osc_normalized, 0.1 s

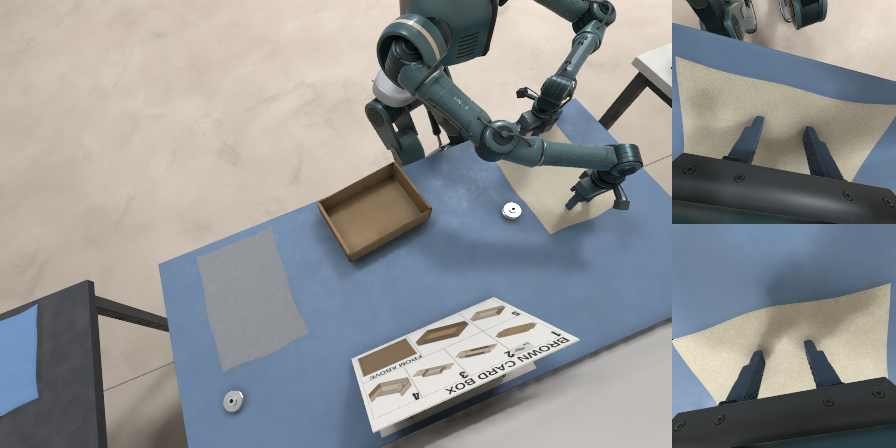R 603 -95 796, 0 -1 -100, -44 -90 1, 50. L 373 18 797, 0 -1 -100, 44 90 -1, 50. Base. Camera 484 -865 1776, -36 24 -90, 74 67 -11

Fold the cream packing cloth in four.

[-0.002, -0.003, -0.013, 0.000, 0.000, 0.000, 0.08, 0.002, 0.003, -0.010, 0.000, 0.000, 0.000, 0.09, 0.000, 0.000, 0.000]
